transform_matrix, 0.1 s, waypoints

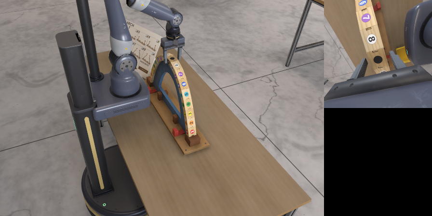R 319 3 366, 1 0 -100, -100 -2 -1, 66. Base. Camera -226 -1152 1170, 29 69 -67, 92 -39 1
matrix: 0.017 -1.000 0.006 0.319 -1.000 -0.017 0.002 0.003 -0.002 -0.006 -1.000 0.366; gripper: 0.066
base: 0.000 0.000 0.000

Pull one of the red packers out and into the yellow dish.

matrix: 0.018 -1.000 0.000 0.319 -1.000 -0.018 -0.004 0.002 0.004 0.000 -1.000 0.384
base: 0.000 -0.001 0.000
